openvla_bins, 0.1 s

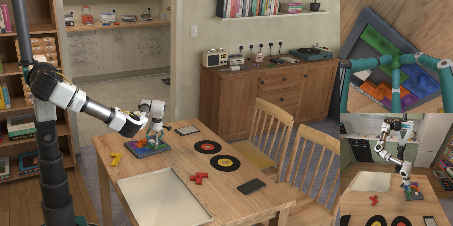R -93 198 2042, -10 78 62, -76 34 -56, 14, tips 0 -14 199, 12 6 199, -12 6 199. Base. Camera 1802, 0 -91 -41

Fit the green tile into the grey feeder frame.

128 121 125 128 129 129 24 128 126 128 130 129 128 127 129 128 128 128 128
